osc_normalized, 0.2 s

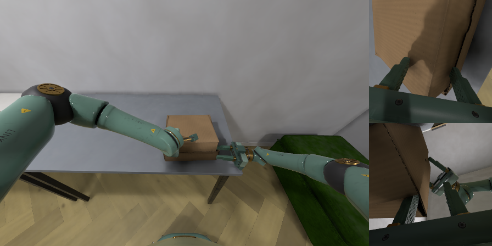R 450 -161 104, 4 100 9, -100 3 9, 44. L 482 42 132, 56 -3 -83, -83 3 -56, 71. Base. Head 0 45. Camera 133 0 618, 71 0 -71, 0 -100 0

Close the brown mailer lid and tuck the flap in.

[-0.005, -0.115, 0.019, -0.001, 0.007, 0.001, 0.03, 0.000, 0.000, 0.000, 0.000, 0.000, 0.000, -0.28, 0.000, 0.000, 0.000, 0.000, 0.000]
